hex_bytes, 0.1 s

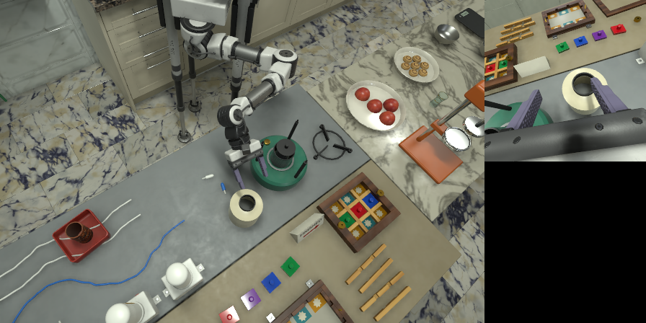R 127 895 364, 39 64 -66, -86 0 -51, 80. Base. Camera 1104, 9 90 43, 100 -10 0

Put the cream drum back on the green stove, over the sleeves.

7A687287D7E1810819456800800800
